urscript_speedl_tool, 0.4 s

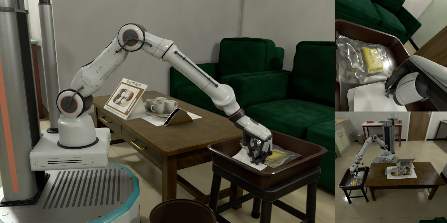R 358 512 1120, 2 100 0, 98 -2 -21, 0, tips 21 60 176, 35 76 179, 9 75 177, -15 61 83, -31 59 75. Base. Camera 490, 0 27 96, 100 -1 0

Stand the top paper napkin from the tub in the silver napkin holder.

speedl(in_tool([-0.001, 0.007, 0.001, 0.00, 0.00, 0.00]), a=5)
rq_move(201)
set_thumb([-0.001, -0.034, 0.003])
set_index([-0.003, 0.024, -0.004])
set_middle([0.000, 0.028, 0.001])
set_ring([0.000, -0.003, 0.019])
set_little([-0.001, -0.005, 0.007])
set_base([0.000, 0.000, 0.000])
